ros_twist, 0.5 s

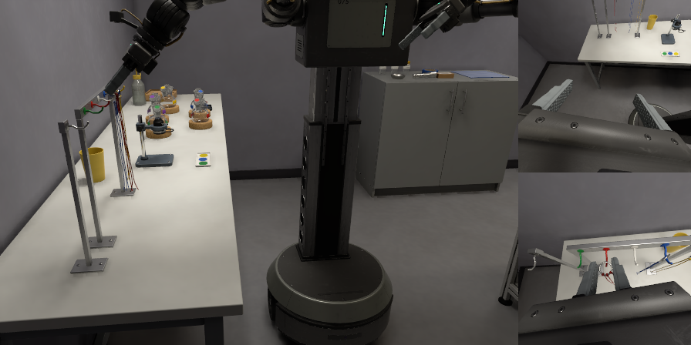R 509 -710 1161, 10 -67 -74, -99 -15 1, 25. L 428 45 1256, 22 -75 -62, -95 -2 -32, 110. Camera 1495 -474 1346, -92 10 -38, 11 99 0

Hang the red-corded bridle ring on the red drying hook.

right_twist: {linear: {x: 0.001, y: -0.021, z: -0.042}, angular: {x: 0.00, y: 0.00, z: 0.00}}
right_gripper: {position: 0.022}
left_twist: {linear: {x: 0.000, y: 0.000, z: 0.000}, angular: {x: 0.00, y: 0.00, z: 0.00}}
left_gripper: {position: 0.110}
